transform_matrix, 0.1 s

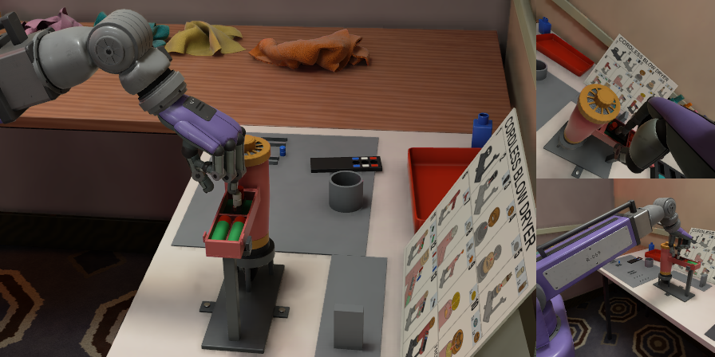R 653 84 207, 1 0 -100, 100 8 1, 5, tips 15 31 122, 15 65 123, 7 36 86, -8 32 79, -18 33 70. Base. Camera 1076 -865 795, -31 82 -49, 94 33 -4
matrix: -0.076 0.997 0.006 0.653 0.997 0.076 -0.002 0.084 -0.002 0.006 -1.000 0.207; gripper: 0.005; thumb: 0.015 0.031 0.122; index: 0.015 0.065 0.123; middle: 0.007 0.036 0.086; ring: -0.008 0.032 0.079; little: -0.018 0.033 0.070
base: 0.000 0.000 0.000

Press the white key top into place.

matrix: -0.076 0.997 0.002 0.652 0.997 0.076 -0.002 0.084 -0.003 0.002 -1.000 0.199; ring: -0.008 0.031 0.078
